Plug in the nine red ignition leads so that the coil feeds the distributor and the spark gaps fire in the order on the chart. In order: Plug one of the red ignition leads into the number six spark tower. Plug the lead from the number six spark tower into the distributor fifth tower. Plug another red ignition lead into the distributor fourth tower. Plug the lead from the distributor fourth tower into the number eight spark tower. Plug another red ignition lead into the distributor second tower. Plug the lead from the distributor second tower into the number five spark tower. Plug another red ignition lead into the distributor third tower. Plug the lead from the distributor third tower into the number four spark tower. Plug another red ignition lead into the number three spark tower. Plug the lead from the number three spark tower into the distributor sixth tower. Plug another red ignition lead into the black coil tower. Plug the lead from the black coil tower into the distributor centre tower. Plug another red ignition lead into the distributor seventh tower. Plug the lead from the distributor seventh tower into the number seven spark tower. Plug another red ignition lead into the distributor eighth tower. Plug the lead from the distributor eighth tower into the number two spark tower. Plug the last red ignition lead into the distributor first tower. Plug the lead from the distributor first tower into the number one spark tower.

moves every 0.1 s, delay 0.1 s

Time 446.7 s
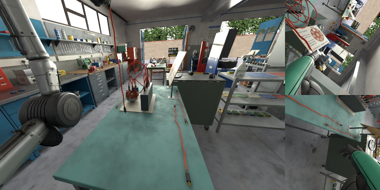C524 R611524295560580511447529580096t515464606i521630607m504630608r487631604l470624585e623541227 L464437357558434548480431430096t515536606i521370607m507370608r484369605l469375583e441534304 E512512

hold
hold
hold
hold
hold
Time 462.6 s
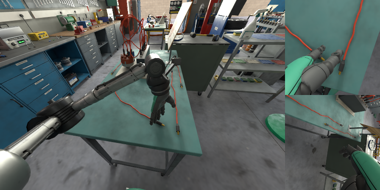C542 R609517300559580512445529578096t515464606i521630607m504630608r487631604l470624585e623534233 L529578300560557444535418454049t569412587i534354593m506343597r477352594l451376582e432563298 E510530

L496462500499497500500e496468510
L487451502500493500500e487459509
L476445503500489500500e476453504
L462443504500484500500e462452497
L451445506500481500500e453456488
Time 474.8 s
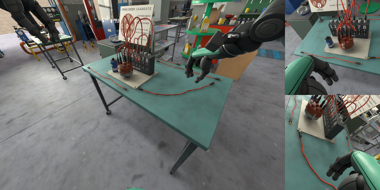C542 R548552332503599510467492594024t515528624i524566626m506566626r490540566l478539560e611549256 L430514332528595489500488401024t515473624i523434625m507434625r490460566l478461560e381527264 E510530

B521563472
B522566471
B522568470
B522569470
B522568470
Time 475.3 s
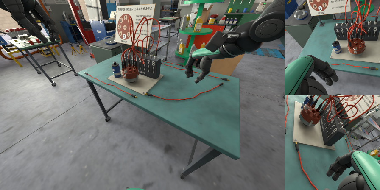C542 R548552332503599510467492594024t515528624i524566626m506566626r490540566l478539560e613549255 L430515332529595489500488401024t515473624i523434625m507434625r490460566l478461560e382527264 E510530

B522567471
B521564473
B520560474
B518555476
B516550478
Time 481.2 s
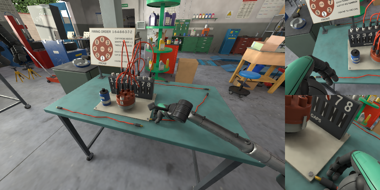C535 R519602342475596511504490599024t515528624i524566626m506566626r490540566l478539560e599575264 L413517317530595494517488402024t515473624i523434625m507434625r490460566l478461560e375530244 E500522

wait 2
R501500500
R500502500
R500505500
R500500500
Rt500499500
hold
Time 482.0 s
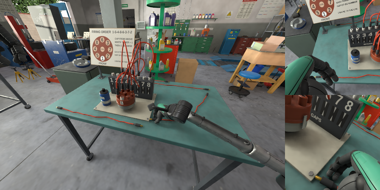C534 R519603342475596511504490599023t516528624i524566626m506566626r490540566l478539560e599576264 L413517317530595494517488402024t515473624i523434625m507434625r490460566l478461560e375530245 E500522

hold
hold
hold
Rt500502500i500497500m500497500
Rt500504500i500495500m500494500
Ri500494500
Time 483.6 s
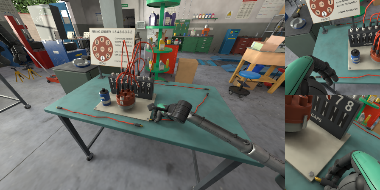C535 R518603342475596511504490599009t515534624i524557625m506558625r490540562l479539556e599576264 L413517317530595494517488402024t515473624i523434625m507434625r490460566l478461560e375530244 E500522

Rr500500497l500500498
hold
R500503500r500501497l500500498
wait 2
R499487500501499499500r500501498l500501499
R496472499503496497500
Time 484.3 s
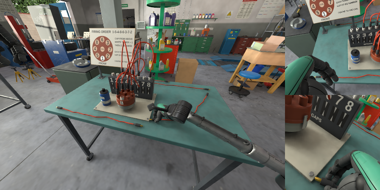C534 R518603342475596511504490599009t515534624i523558625m506558625r490541558l479539553e599576264 L413517317530595494517488402024t515473624i523434625m507434625r490460566l478461560e375530245 E500522

R483455495507490493500
R468448489510485490500i498487495r499501499l500501499
R456449486514481487500e478483529
R451456485515479486500e474482529
R449462485516479487500e471483527
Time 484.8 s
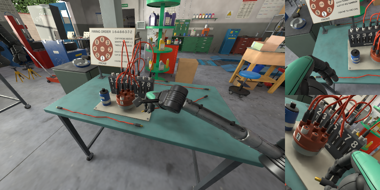C535 R504579338487596523477474594009t515534624i524557625m506558625r490542556l478541551e593570274 L413517317530595494517488402024t515473624i523434625m507434625r490460566l478461560e375530244 E500522

R449466485516479487500e469483524
R450471488517480487500e468482522
R450473491518481487500e467480520
R450477494518482486500
R451480499519482486500
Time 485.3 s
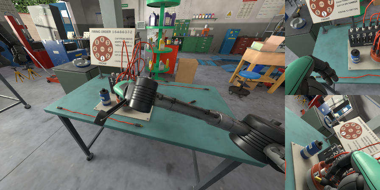C535 R478563333498587549438460568009t515534624i524557625m506558625r490542556l478541551e577560287 L413517317530595494517488402024t515473624i523434625m507434625r490460566l478461560e375530244 E500522

R453484507520483486500
R456487514520485486500
R458491525521486485500e472479507
R461496535521487484500
R466501544521488484500
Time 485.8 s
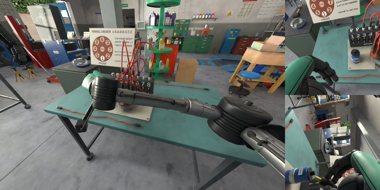C535 R456555340503567575414463536009t516534624i524558625m506558625r490542556l478541551e559549293 L413517317530595494517488402024t515473624i523434625m507434625r490460566l478461560e375530244 E500522

R471506550521488483500
R477514555521488482500e475491499
R483520555520489483500e475495498
R491522543514491487500
R498519528508493491500
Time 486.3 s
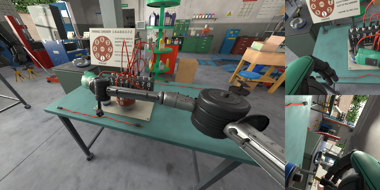C535 R440560369502531595401489505009t516534624i524558625m506557625r490542556l478541551e544543293 L413517317530595494517488402024t515473624i523434625m507434625r490460566l478461560e375530244 E500522

R501511514504496496500
R502504505
hold
hold
Rt500523491r500501500l500501500
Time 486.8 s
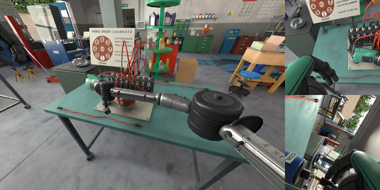C535 R440563374499526597400494500009t517534624i524558625m506557625r490542556l478541551e541544292 L413517317530595494517488402024t515473624i523434625m507434625r490460566l478461560e375530244 E500522

hold
hold
hold
hold
R500500500500500499500
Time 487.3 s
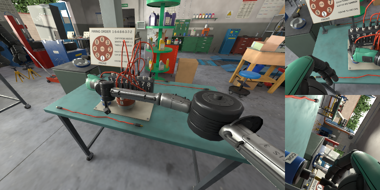C535 R440563374499526597400494500009t516534624i524558625m506557625r490543556l478542551e541544292 L413517317530595494517488402024t515473624i523434625m507434625r490460566l478461560e375530244 E500522

hold
hold
hold
hold
hold
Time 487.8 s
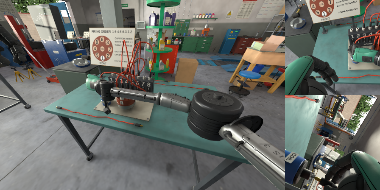C535 R440563374499526596400495500008t517534624i524556625m506557625r490543556l478542551e541544292 L413517317530595494517488402024t515473624i523434625m507434625r490460566l478461560e375530244 E500522

hold
hold
hold
hold
hold
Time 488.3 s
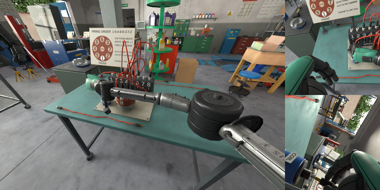C535 R440563374499526596400495500008t517534624i524556625m506557625r490543556l478542551e541544292 L413517317530595494517488402024t515473624i523434625m507434625r490460566l478461560e375530244 E500522

hold
Rt499523491
hold
hold
hold
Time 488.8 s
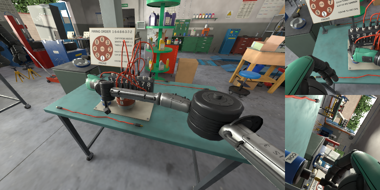C535 R440563374499526596400495500008t516534624i524556625m506557625r490543556l478542551e541544292 L413517317530595494517488402024t515473624i523434625m507434625r490460566l478461560e375530244 E500522

hold
hold
R499502501498500496500
R498504502496500492500
R498503502e492496498
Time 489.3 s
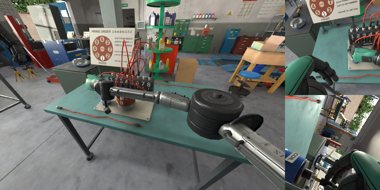C535 R440564374500528596400499500008t516534624i524556625m506557625r490543556l478542551e540543292 L413517317530595494517488402024t515473624i523434625m507434625r490460566l478461560e375530244 E500522

R499503500e497506499
R500504500e499507500
R500504500e499504500
R500504500e499503500
R500504499e500503500
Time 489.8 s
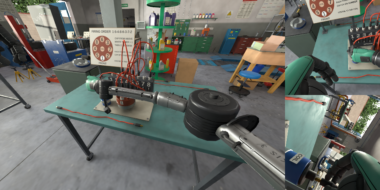C535 R439566375501530596400502500008t516534624i524556625m506557625r490543556l478542551e538543292 L413517317530595494517488402024t515473624i523434625m507434625r490460566l478461560e375530244 E500522

hold
hold
R501503501
hold
hold
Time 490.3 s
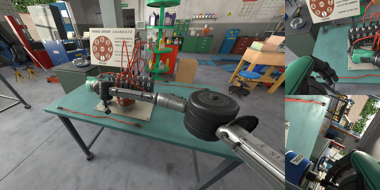C535 R439567374501529596400502500007t514534624i524555624m506558625r490543556l478542551e538544292 L413517317530595494517488402024t515473624i523434625m507434625r490460566l478461560e375530245 E500522

R501503501499501499500
R501504501t502530486i497487494m500484491
R501506502498500501500t503534483i497485493m499482490
R502508502497500502500t504535482
R502508503496500503500t506536482
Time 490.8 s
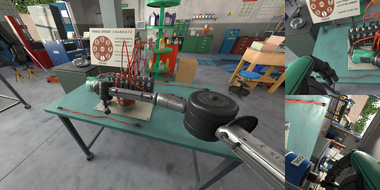C534 R439567374501530595400501500006t513534623i524552623m510558625r490543556l478542551e538544292 L413517317530595494517488402024t515473624i523434625m507434625r490460566l478461560e375530245 E500522

R501506502496500504500t506525487i497491496m496486493
R501506500496500504500i496491496
R502505500497500504500t501493505i500505504m498498502r500497510l501497508
Rt502494505i500504503m500497501
R501500500499500501500t503496504i502502502l501498507
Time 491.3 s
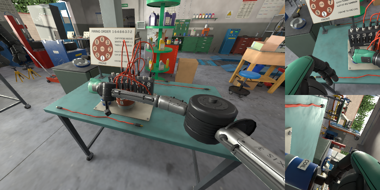C535 R440571375499537593400494501000t512545622i522549624m507554626r490540561l478540555e539546292 L413517317530595494517488402024t515473624i523434625m507434625r490460566l478461560e375530245 E500522

R500501500t503507498i500499499m499494497r500501502l501500502
Rt503514494i499495498m499491495r500500497l501500497
Rt502505498i500499500m499495498l501500497
R500500500t502501500i500500501m500497499r500500497
Rm499497499r500500497l500500498
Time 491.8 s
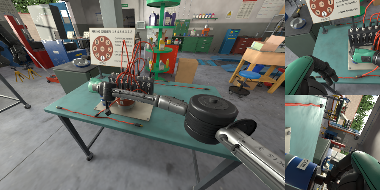C535 R440571375498537593400494501000t513544623i523549624m507552626r490540563l479539557e539547292 L413517317530595494517488402024t515473624i523434625m507434625r490460566l478461560e375530244 E500522

R500500500r500501498l500501498
Ri500501500
Rr500501499
R500493500500501501500t502501499i501502500m500499499r500501500
R500481500t502494500i501508501m500505499r500500502l500500502
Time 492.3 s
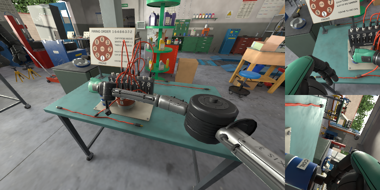C535 R440571375499537593400494501000t513543624i523549625m506552626r490541560l479540555e539546292 L413517317530595494517488402024t515473624i523434625m507434625r490460566l478461560e375530244 E500522

R504466495499505502500t502487501i501514501m500512500l500499504
R511454485495510504500t501486501i500514501m500513500l500499504
R520454474491513506500i500510500r500500502e519474504
R530464466488516507500r500500502l500500502e526472503
R539478462487518507500t500498500r500500502e529478502
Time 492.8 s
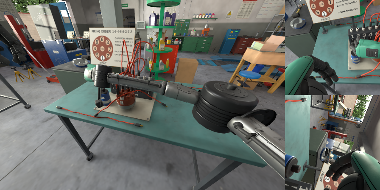C535 R445554369507544590402488513021t515529624i524564626m506565625r490540563l478539559e544538293 L413517317530595494517488402024t515473624i523434625m507434625r490460566l478461560e375530244 E500522

R544489462486519507500r500500502e530488501
R547498463487519506500e530496500
R548504464488518506500e530500499
R549507465489518505500
R549509465490518505500
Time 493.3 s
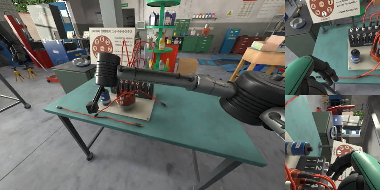C535 R471550347527566571415482549024t515527624i524566625m506566625r490540566l478539560e561532293 L413517317530595494517488402024t515473624i523434625m507434625r490460566l478461560e375530244 E500522

R549510465490518505500
R549512466491518505500
R542511471492516503500e522504494
R531508478494512502500e515501495
R518505487497508501500
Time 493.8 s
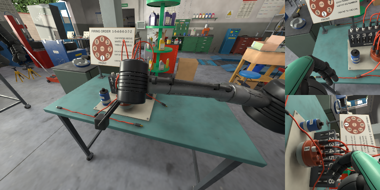C535 R495555329538577551434484573024t515527624i524566625m506566625r490540566l478539560e576536290 L413517317530595494517488402024t515473624i523434625m507434625r490460566l478461560e375530244 E500522

R507504494
hold
hold
hold
B500502499
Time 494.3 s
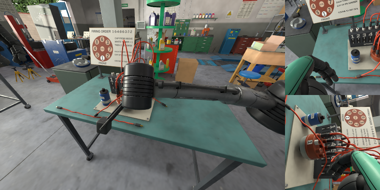C535 R498557327540579548438485577024t515527624i524566625m506566625r490540566l478539560e578536290 L413517317530595494517488402024t515473624i523434625m507434625r490460566l478461560e375530244 E500522

B502509498
B504520496
B505531493
B506540491
B508548490
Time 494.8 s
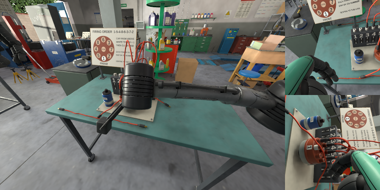C535 R498557327539579547438485577024t515527624i524566625m506566625r490540566l478539560e577536290 L413517317530595494517488402024t515473624i523434625m507434625r490460566l478461560e374530244 E500522

B510555488
B511560486
B512563486
B512565486
B511565486
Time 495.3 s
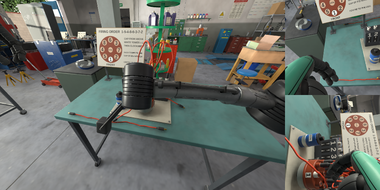C535 R498557327540579547438485577024t515527624i524566625m506566625r490540566l478539560e581536289 L413517317530595494517488402024t515473624i523434625m507434625r490460566l478461560e378530243 E500522

B511563486
R501499499 B510558487
B509552489
B508544490
B506536492
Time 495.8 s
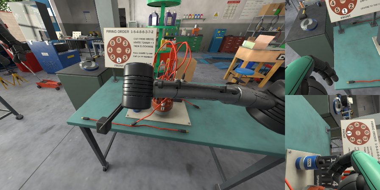C535 R498557327540579547438485577024t515527624i524566625m506566625r490540566l478539560e581536289 L413517317531595494517488402024t515473624i523434625m507434625r490460566l478461560e378530243 E500522

B504526494
B503515497
hold
hold
hold
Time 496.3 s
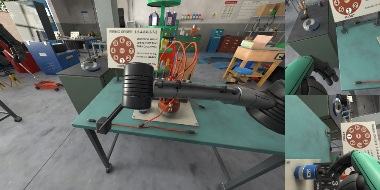C535 R498557327540579547438485577024t515527624i524566625m506566625r490540566l478539560e578536290 L413517317531595494517488402024t515473624i523434625m507434625r490460566l478461560e375530244 E500522

hold
hold
hold
hold
hold
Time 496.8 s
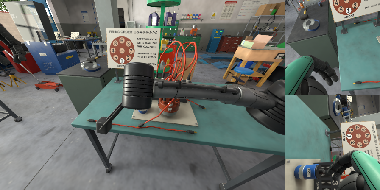C535 R498557327540579547438485577024t515527624i524566625m506566625r490540566l478539560e578536290 L413517317530595494517488402024t515473624i523434625m507434625r490460566l478461560e375530244 E500522

hold
hold
R500487500500501501500
R501478500500504503500
R506486500497511506500
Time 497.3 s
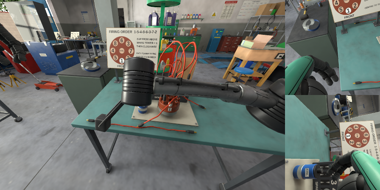C535 R498553327539579547439484577024t515527624i524566625m506566625r490540566l478539560e578536290 L413517317530595494517488402024t515473624i523434625m507434625r490460566l478461560e375530244 E500522

R510504501493517509500
R512525501491520510500e499507500
R512541500491522509500e502500499
R512550498493523507500e503495499
R510554497494524507500e498494501
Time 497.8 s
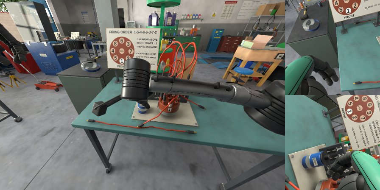C535 R503564326538590523470488595024t515527624i524566625m506566625r490540566l478539560e577537290 L413517317530595494517488402024t515473624i523434625m507434625r490460566l478461560e375530244 E500522

R506557497496524506500e491498503
R503556498497523504500e484504505
R500543499499517503500e484508504
R497529499501511502500e488507503
R498514499501505501500e492502502
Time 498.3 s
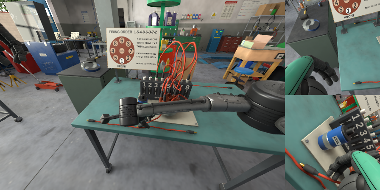C535 R505590325535594505506492600024t515527624i524566625m506566625r490540566l478539560e572537291 L413517317530595494517488402024t515473624i523434625m507434625r490460566l478461560e375530244 E500522

hold
hold
hold
hold
hold
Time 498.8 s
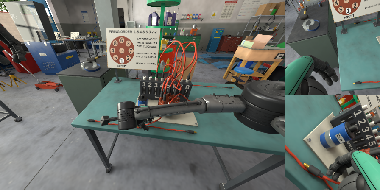C535 R505593325534594504511492599024t515527624i524566625m506566625r490540566l478539560e570537292 L413517317530595494517488402024t515473624i523434625m507434625r490460566l478461560e375530244 E500522

R490501508501504503500
R481503515501507505500
R483506512501505504500
R491508505
R497509500
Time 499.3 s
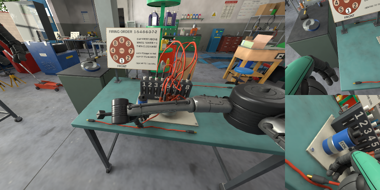C535 R499594329530595503517491598024t515527624i524566625m506566625r490540566l478539560e565539293 L413517317530595494517488402024t515473624i523434625m507434625r490460566l478461560e375530244 E500522

R499509499
R499508500
R499506500
R500503500
hold
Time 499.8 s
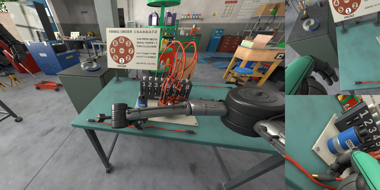C535 R498599329530595503517491598024t515527624i524566625m506566625r490540566l478539560e564542293 L413517317530595494517488402024t515473624i523434625m507434625r490460566l478461560e375530244 E500522

hold
hold
hold
hold
hold
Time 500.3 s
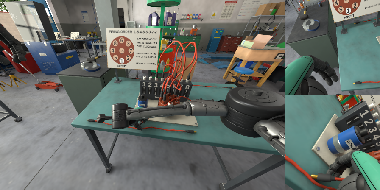C535 R498599329530595503517491598024t515527624i524566625m506566625r490540566l478539560e564542293 L413517317530595494517488402024t515473624i523434625m507434625r490460566l478461560e375530244 E500522

hold
hold
Rt500502500i500497500m500498500
Rt500505500i500495500m500495500
Ri500495500m500495500
Rt500505500i499494500m500495500
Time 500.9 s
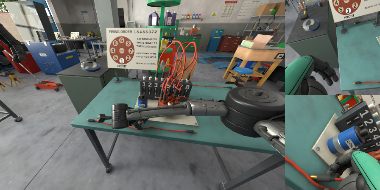C535 R498599329530595503517491598020t515529624i524564626m506564625r490540566l478539560e564542293 L413517317530595494517488402024t515473624i523434625m507434625r490460566l478461560e375530244 E500522

Rt500504500i499494500m500495500
Rt500504500i500494500m500495500
Rt500504500i500494500m500495500
Rt499500500i500499500m500495500
Ri499500499m500495500
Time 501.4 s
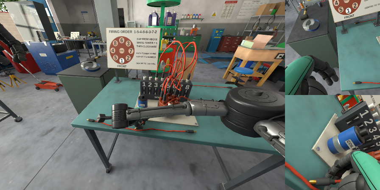C535 R498599329530595503517491598009t515534625i524558626m506557625r490540566l478539560e564542293 L413517317530595494517488402024t515473624i523434625m507434625r490460566l478461560e375530244 E500522

Rt501507498i499494498m500498499
Rt502517495i498489497m500496497r500500498l501500498
Rt503525490i497485495m499492494r500500497
Rt503524490i497486494m499491495l501500497
Rt502513495i498492497m500495498r500500497l501500497
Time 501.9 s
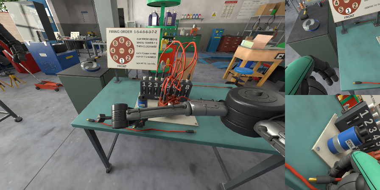C535 R498599329530595503517491598000t515543622i523551625m506551623r490540564l479539558e564542293 L413517317530595494517488402024t515473624i523434625m507434625r490460566l478461560e375530244 E500522

Rt501504499i499496499m500499500r500500497
Rl500500498
Rt501506498i499495498m500498499r500500497l500500498
Rl500500498
Rt501506498
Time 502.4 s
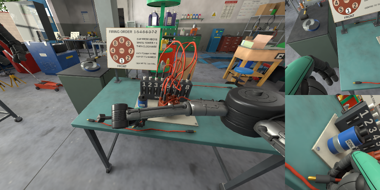C535 R498599329530595503517491598000t515543623i523551625m506550624r490540560l479539555e564542293 L413517317530595494517488402024t515473624i523434625m507434625r490460566l478461560e375530244 E500522

Rt501502499i500499499m500502500r499500500
Rt500493501i501508500m500509501r500500503l500500502
Rt500486502i501513501m500515502r500499504l500500505
Rt500485502i501513501r500499504
Ri500509501m500508501r500500502l500500504
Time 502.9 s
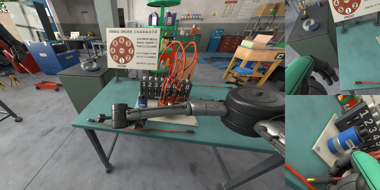C535 R498599329530595503517491598006t515537623i524557625m506559625r490540561l479539556e564542293 L413517317530595494517488402024t515473624i523434625m507434625r490460566l478461560e375530244 E500522

Rr500500502
hold
Rr500500502
Rr500501501
Rr500501501
R500495500
R501490499
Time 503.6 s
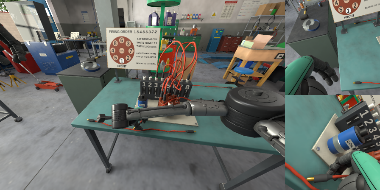C535 R498599329530595503517491598024t515527625i524566626m506566626r490540565l478539560e564542293 L413517317530595494517488402024t515473624i523434625m507434625r490460566l478461560e375530244 E500522

R505487498
R509487497e509490499
R508491498
hold
hold
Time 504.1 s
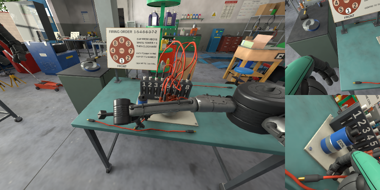C535 R501594328530595504517491598024t515527625i524566626m506566626r490540566l478539560e567538293 L413517317530595494517488402024t515473624i523434625m507434625r490460566l478461560e375530244 E500522

hold
R500499500500493501500
R501499499499486502500
R502499499499484503500
R501498499500484504500
